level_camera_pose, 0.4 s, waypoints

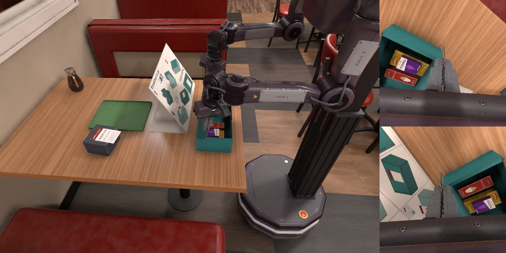R 67 642 972, -14 99 2, 83 13 -54, 2. L 35 642 662, -15 99 2, -92 -13 -36, 2. Base. Camera 835, -3 69 72, 100 4 0
R517660493486599502583513446002 L509661415485599502408487464002 B500500500

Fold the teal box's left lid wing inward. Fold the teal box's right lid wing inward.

R522662489480598502554513417000 L515662419479598502430487430000
